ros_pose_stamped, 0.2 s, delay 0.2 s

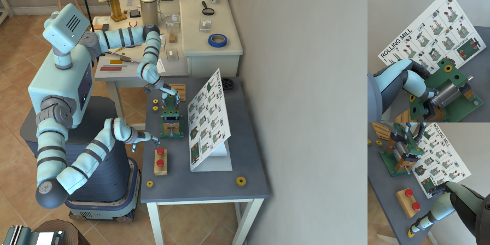R 399 -234 177, 0 0 -100, 91 41 0, 81, tips 13 -10 103, 18 89 104, 3 90 105. L 489 21 174, 2 -14 -99, -100 -8 -1, 30, tips 11 -17 104, 15 -59 105, 2 -60 105. Base. Camera 585 -910 1113, -3 66 -75, 100 4 0
right_pose: {position: {x: 0.3993, y: -0.2336, z: 0.1767}, orientation: {x: 0.541, y: 0.841, z: -0.001, w: 0.001}}
right_gripper: {position: 0.0806}
right_thumb: {thumb_x: 0.0127, thumb_y: -0.0104, thumb_z: 0.1032}
right_index: {index_x: 0.0178, index_y: 0.0886, index_z: 0.1044}
right_middle: {middle_x: 0.0031, middle_y: 0.0898, middle_z: 0.1054}
left_pose: {position: {x: 0.4886, y: 0.0207, z: 0.1742}, orientation: {x: 0.732, y: -0.677, z: 0.054, w: 0.046}}
left_gripper: {position: 0.0298}
left_thumb: {thumb_x: 0.0107, thumb_y: -0.0170, thumb_z: 0.1044}
left_index: {index_x: 0.0154, index_y: -0.0591, index_z: 0.1055}
left_middle: {middle_x: 0.0024, middle_y: -0.0597, middle_z: 0.1052}
base: {forward: 0.0000, left: 0.0000, turn_left: 0.000}

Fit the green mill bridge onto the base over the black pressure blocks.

right_pose: {position: {x: 0.3988, y: -0.2336, z: 0.1770}, orientation: {x: 0.541, y: 0.841, z: -0.001, w: 0.001}}
right_thumb: {thumb_x: 0.0127, thumb_y: -0.0106, thumb_z: 0.1037}
right_index: {index_x: 0.0179, index_y: 0.0884, index_z: 0.1042}
right_middle: {middle_x: 0.0031, middle_y: 0.0900, middle_z: 0.1054}
left_pose: {position: {x: 0.4889, y: 0.0218, z: 0.1720}, orientation: {x: 0.732, y: -0.677, z: 0.054, w: 0.046}}
left_gripper: {position: 0.0150}
left_thumb: {thumb_x: 0.0141, thumb_y: -0.0500, thumb_z: 0.0925}
left_index: {index_x: 0.0166, index_y: -0.0353, index_z: 0.0973}
left_middle: {middle_x: 0.0035, middle_y: -0.0494, middle_z: 0.1013}
base: {forward: -0.0002, left: 0.0000, turn_left: 0.000}
